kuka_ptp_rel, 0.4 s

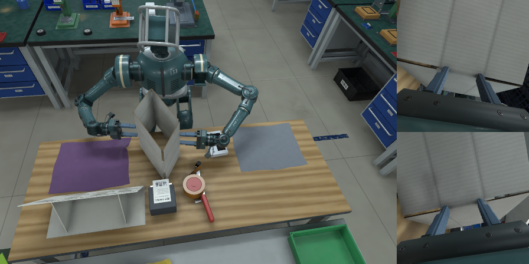R joints 10 53 -10 116 136 -58 21, 393 -151 142, 12 99 -1, 0 1 100, 60. L joints 88 53 -106 92 8 59 -19, 456 91 145, -13 -99 -1, 1 -1 100, 60. Torso joints 273. Base. Camera 1208 51 1167, -61 10 -79, 9 99 5

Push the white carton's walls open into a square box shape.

R: PTP_REL {A1 3.99, A2 -2.05, A3 -3.43, A4 -1.55, A5 -1.07, A6 -1.54, A7 0.66}
L: PTP_REL {A1 -0.79, A2 1.20, A3 0.74, A4 4.87, A5 0.84, A6 -5.99, A7 -1.05}
